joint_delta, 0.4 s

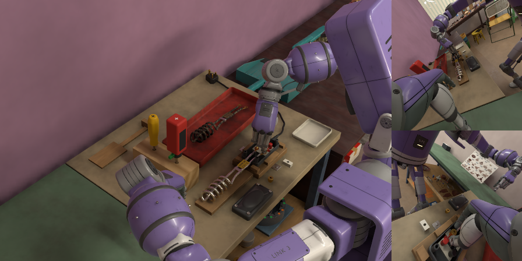R joints 125 44 -103 97 129 -66 -73, 457 -92 910, -1 0 -100, -42 91 1, 10, tips 15 29 124, 15 64 125, 6 43 75, -10 40 66. L joints 116 82 -77 102 122 -78 -59, 435 324 984, 1 0 -100, -23 97 0, 66, tips 15 8 124, 16 -102 125, 6 -43 74, -10 -40 66. Torso joints 374. Base. Camera -154 909 1926, 51 -57 -64, -74 -68 2

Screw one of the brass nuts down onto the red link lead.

R493499499498496504496500t500500500i500500500m500500500r500500499 L500500500500499500500499t500500500i500500500m500500500r500500500 B500500500
